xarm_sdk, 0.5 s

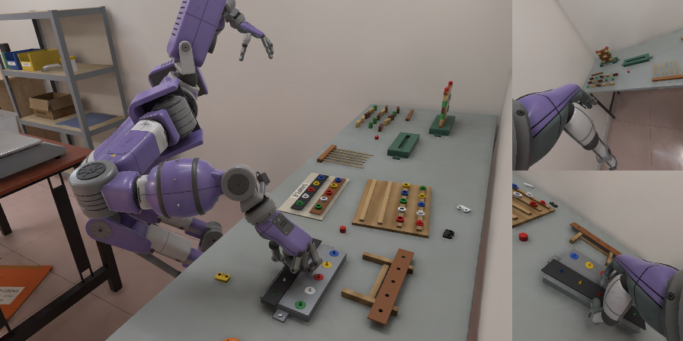R 331 -575 16, 3 4 -100, 77 -64 0, 16, tips 17 25 107, 18 67 108, 6 45 63, -10 43 55. L 391 349 309, 0 0 -100, -100 0 0, 96, tips 15 12 123, 21 -106 124, 4 -106 125, -13 -107 122. Camera 202 -1178 541, 9 90 -43, 99 -13 -6
right.set_servo_cartesian([331.3, -575.1, 15.9, -179.9, -3.1, 50.1])
right.set_gripper_position(144)
right.move_thumb(17.2, 24.9, 106.8)
right.move_index(17.6, 67.4, 107.8)
right.move_middle(6.1, 44.9, 63.1)
right.move_ring(-9.8, 43.2, 55.4)
left.set_servo_cartesian([390.7, 349.2, 309.1, 180.0, 0.0, -90.0])
left.set_gripper_position(850)
left.move_thumb(15.0, 12.0, 123.1)
left.move_index(21.1, -105.7, 124.2)
left.move_middle(4.0, -106.2, 125.3)
left.move_ring(-12.5, -106.9, 121.5)

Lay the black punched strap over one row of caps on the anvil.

right.set_servo_cartesian([331.8, -573.1, 15.4, -180.0, -3.1, 50.1])
right.set_gripper_position(10)
right.move_thumb(17.1, 28.8, 105.1)
right.move_index(18.4, 62.0, 105.7)
right.move_middle(6.1, 45.0, 63.0)
left.set_servo_cartesian([390.8, 349.0, 309.1, 180.0, 0.0, -90.0])
